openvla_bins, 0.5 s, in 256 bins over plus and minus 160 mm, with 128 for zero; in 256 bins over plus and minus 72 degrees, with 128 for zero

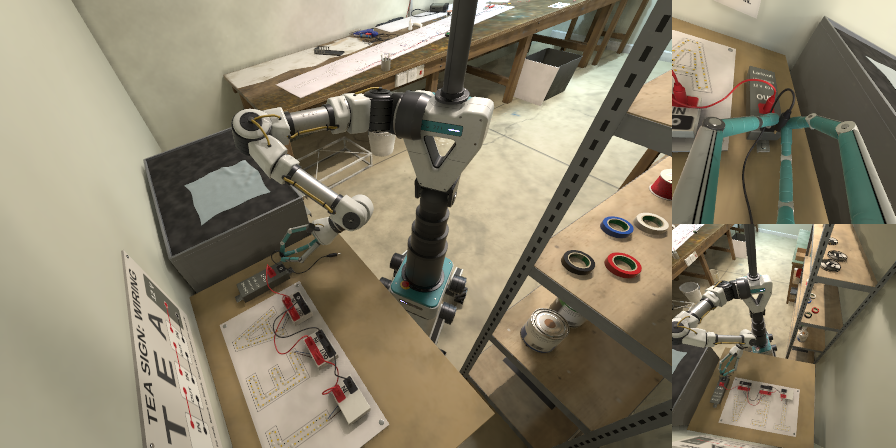R -166 100 976, -79 48 38, -9 -71 70, 6, tips 0 -14 199, 5 6 197, -4 6 197. Base. Camera 835, -11 -69 -72

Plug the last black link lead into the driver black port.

121 136 129 126 122 135 0 128 128 128 128 128 128 128 128 128 128 128 128
